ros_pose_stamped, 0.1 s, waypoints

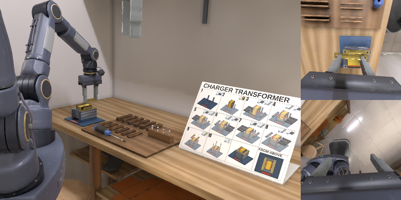R 346 -279 481, 0 0 -100, 0 -100 0, 110. L 268 601 123, 0 0 -100, -84 -54 0, 51. Base. Camera 260 -889 493, 20 95 -25, 98 -20 3
right_pose: {position: {x: 0.3459, y: -0.2789, z: 0.4814}, orientation: {x: -1.000, y: 0.000, z: 0.001, w: 0.000}}
right_gripper: {position: 0.1100}
left_pose: {position: {x: 0.2684, y: 0.6007, z: 0.1230}, orientation: {x: -0.877, y: 0.480, z: 0.002, w: 0.000}}
left_gripper: {position: 0.0509}
base: {forward: 0.0000, left: 0.0000, turn_left: 0.000}

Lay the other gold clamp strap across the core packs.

right_pose: {position: {x: 0.3459, y: -0.2789, z: 0.4815}, orientation: {x: -1.000, y: 0.000, z: 0.000, w: 0.000}}
left_pose: {position: {x: 0.2413, y: 0.6219, z: 0.1198}, orientation: {x: -0.883, y: 0.468, z: 0.002, w: 0.000}}
left_gripper: {position: 0.0413}
base: {forward: 0.0000, left: 0.0001, turn_left: -0.001}
